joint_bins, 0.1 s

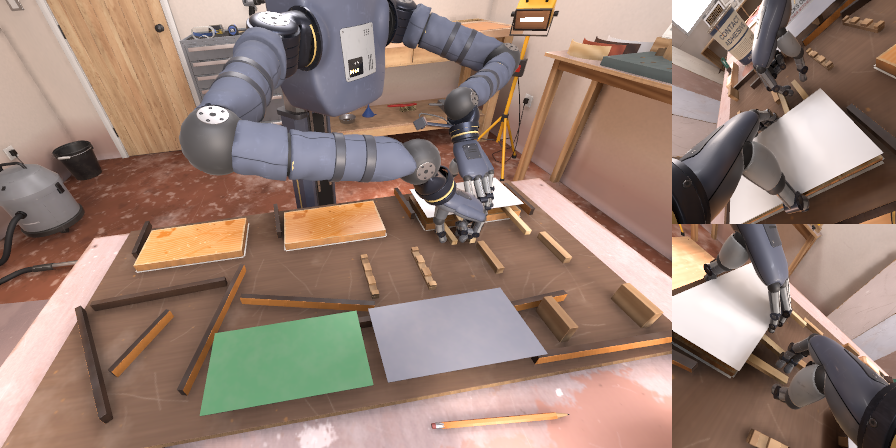R joints 70 57 -90 109 73 -41 2, 502 -168 45, 0 0 -100, 61 79 0, 24, tips 15 27 124, 24 66 125, 6 66 125, -10 40 66, -21 39 60. L joints 68 26 -93 113 36 -64 57, 454 -32 42, 0 0 -100, -78 63 0, 96, tips 15 20 118, 21 -115 119, 4 -114 120, -12 -113 118, -27 -105 102. Torso joints 634. Base. Camera 669 -673 482, -55 55 -63, 74 67 -6

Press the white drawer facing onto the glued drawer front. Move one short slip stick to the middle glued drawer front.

128 128 128 128 128 128 128 65 128 128 128 128 128 128 128 128 128 128 128 128 128 128 128 128 128 128 128 128 128 128 255 128 128 128 128 128 128 128 128 128 128 128 128 128 128 128 128 128 128 128
